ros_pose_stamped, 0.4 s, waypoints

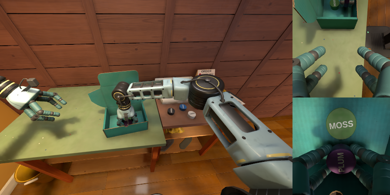R 478 9 42, 0 0 -100, 0 -100 0, 27, tips 19 -21 130, 19 21 131, -19 22 131, -19 -22 131. L 499 291 197, 0 -58 -82, -100 0 0, 51, tips 19 34 131, 19 -34 131, -19 -34 131, -19 34 131. Base. Head -13 40. Camera 137 -17 509, 74 -17 -65, -22 -97 0
right_pose: {position: {x: 0.4784, y: 0.0087, z: 0.0422}, orientation: {x: 1.000, y: 0.000, z: -0.002, w: 0.000}}
right_gripper: {position: 0.0268}
right_thumb: {thumb_x: 0.0186, thumb_y: -0.0215, thumb_z: 0.1304}
right_index: {index_x: 0.0186, index_y: 0.0215, index_z: 0.1308}
right_middle: {middle_x: -0.0186, middle_y: 0.0217, middle_z: 0.1306}
right_ring: {ring_x: -0.0186, ring_y: -0.0224, ring_z: 0.1306}
left_pose: {position: {x: 0.4991, y: 0.2914, z: 0.1974}, orientation: {x: 0.675, y: -0.673, z: 0.213, w: 0.214}}
left_gripper: {position: 0.0515}
left_thumb: {thumb_x: 0.0186, thumb_y: 0.0342, thumb_z: 0.1312}
left_index: {index_x: 0.0186, index_y: -0.0335, index_z: 0.1313}
left_middle: {middle_x: -0.0186, middle_y: -0.0335, middle_z: 0.1313}
left_ring: {ring_x: -0.0186, ring_y: 0.0342, ring_z: 0.1311}
base: {forward: 0.0000, left: 0.0000, turn_left: 0.000}
head: {pan: -0.224, tilt: 0.699}

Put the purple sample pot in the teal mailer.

right_pose: {position: {x: 0.4781, y: 0.0088, z: 0.0219}, orientation: {x: 1.000, y: -0.003, z: -0.001, w: 0.000}}
right_gripper: {position: 0.0371}
right_thumb: {thumb_x: 0.0188, thumb_y: -0.0274, thumb_z: 0.1304}
right_index: {index_x: 0.0186, index_y: 0.0276, index_z: 0.1310}
right_middle: {middle_x: -0.0186, middle_y: 0.0277, middle_z: 0.1308}
right_ring: {ring_x: -0.0186, ring_y: -0.0284, ring_z: 0.1307}
left_pose: {position: {x: 0.4987, y: 0.2917, z: 0.1974}, orientation: {x: 0.675, y: -0.673, z: 0.213, w: 0.214}}
left_gripper: {position: 0.0516}
left_thumb: {thumb_x: 0.0186, thumb_y: 0.0341, thumb_z: 0.1314}
left_index: {index_x: 0.0186, index_y: -0.0342, index_z: 0.1315}
left_middle: {middle_x: -0.0186, middle_y: -0.0342, middle_z: 0.1315}
left_ring: {ring_x: -0.0186, ring_y: 0.0341, ring_z: 0.1315}
base: {forward: 0.0002, left: -0.0006, turn_left: 0.000}
